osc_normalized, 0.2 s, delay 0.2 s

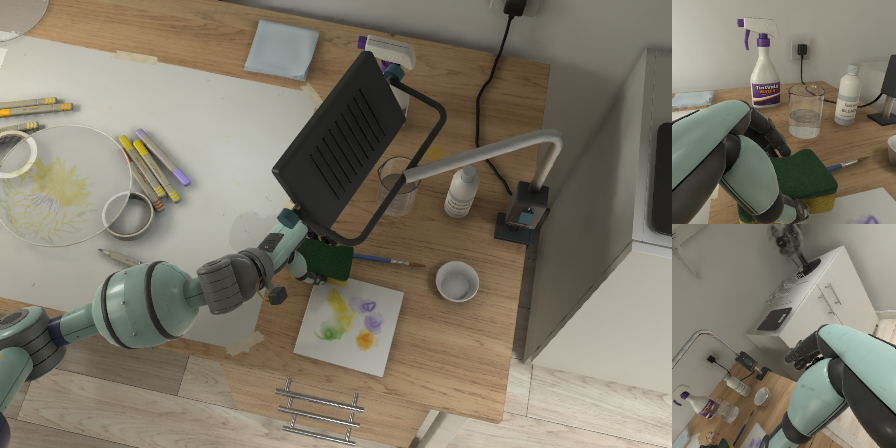R 537 -99 302, 22 91 -36, 95 -29 -15, 96, tips 15 -12 123, 21 106 124, 4 106 125, -13 107 122. L 650 340 65, 52 -31 -80, -70 -69 -18, 49, tips 16 -11 125, 21 -76 126, 4 -75 125, -13 -71 122. Camera 365 -88 1320, 24 34 -91, 84 -54 2

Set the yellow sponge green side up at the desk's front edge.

[0.000, 0.000, 0.000, 0.000, 0.000, 0.000, -1.00, 0.000, 0.000, 0.000, 0.000, 0.000, 0.000, 0.000, 0.000, 0.000, 0.000, 0.000, 0.000, 0.084, -0.277, 0.001, 0.006, -0.010, -0.011, 0.28, 0.000, 0.000, 0.000, 0.000, 0.000, 0.000, 0.000, 0.000, 0.000, 0.000, 0.000, 0.000]
